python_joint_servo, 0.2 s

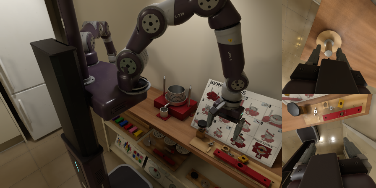R joints 60 31 25 104 0 20 -60, 239 -498 1037, 0 0 -100, 0 -100 0, 94. L joints 39 79 8 64 -1 29 -18, 433 495 870, 0 1 -100, 35 -94 -1, 54. Torso joints 884. Base. Camera -337 -653 1539, 58 62 -53, 71 -70 -4
right.servo_j([1.051, 0.536, 0.443, 1.814, 0.000, 0.350, -1.051])
right.gripper.move(0.094)
left.servo_j([0.686, 1.373, 0.140, 1.113, -0.011, 0.506, -0.322])
left.gripper.move(0.054)
torso.move(0.884)
base.move(0.000, 0.000, 0.000)

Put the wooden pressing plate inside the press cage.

left.servo_j([0.686, 1.372, 0.140, 1.113, -0.012, 0.507, -0.322])
left.gripper.move(0.014)
